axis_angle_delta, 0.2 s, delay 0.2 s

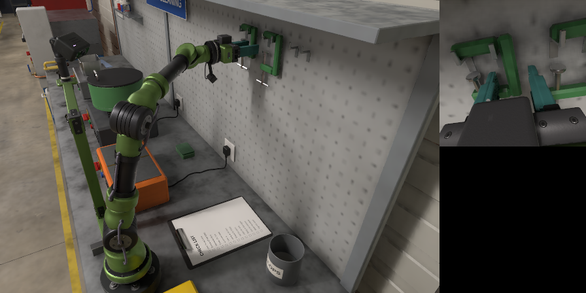R 523 211 577, 100 0 0, 0 -100 0, 45. Camera -38 -599 826, 41 73 -54, 88 -48 1

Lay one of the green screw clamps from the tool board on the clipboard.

position: 0.9 0.0 0.0; rotation: -0.14 -0.92 0.36 0.2
